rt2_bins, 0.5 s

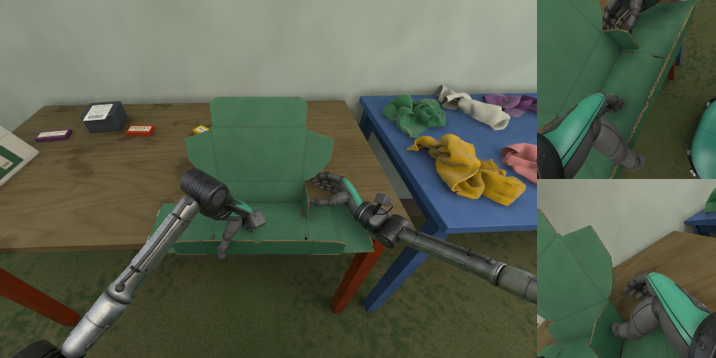R 582 -147 832, 29 93 -24, 95 -26 14, 61, tips 15 9 124, 21 84 125, 4 85 125, -12 85 121, -27 87 109. L 436 62 814, -25 17 -96, -81 51 30, 96, tips 15 8 122, 21 -105 124, 4 -106 125, -13 -107 122, -28 -104 102. Base. Head -2 40. Camera 120 -3 1336, 71 -3 -71, -3 -100 0

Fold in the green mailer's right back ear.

0 132 164 129 128 138 139 171 127 141 128 128 115 128 128 116 128 128 114 128 128 114 128 128 128 128 128 128 128 0 128 128 128 128 128 128 129 128 129 128 128 128 128 128 128 128 128 128 128 128
